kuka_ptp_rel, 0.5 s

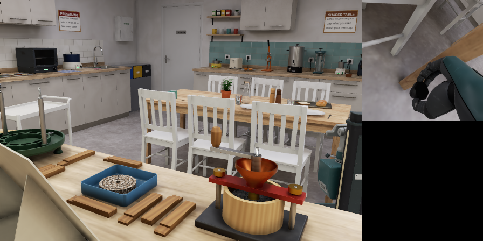R joints 62 59 -52 138 53 -101 71, 436 -161 373, -1 0 -100, 99 -11 -1, 30, tips 15 25 124, 24 70 125, 6 70 125, -10 43 56, -22 41 51. Torso joints 44. Base. Camera -1865 1095 1357, 97 -3 -24, -2 -100 1

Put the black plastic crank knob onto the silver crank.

PTP_REL {A1 14.48, A2 0.48, A3 1.01, A4 -1.72, A5 14.16, A6 -4.09, A7 -1.86}
GRIP(15.4)
